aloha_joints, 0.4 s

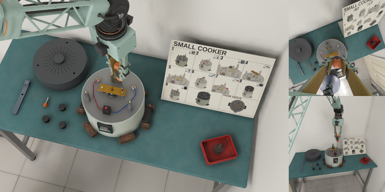R joints 33 35 89 -1 55 -2, 724 -454 1123, 1 -2 -100, -50 -87 1, 32. Torso joints 146. Base. Camera 168 -679 2141, 43 10 -90, 24 -97 0
[0.574, 0.605, 1.551, -0.016, 0.968, -0.041, 0.18, 0.146, 0.000, 0.000, 0.000]

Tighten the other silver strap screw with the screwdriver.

[0.583, 0.603, 1.553, 0.000, 0.964, -0.708, 0.00, 0.146, 0.000, 0.000, 0.000]
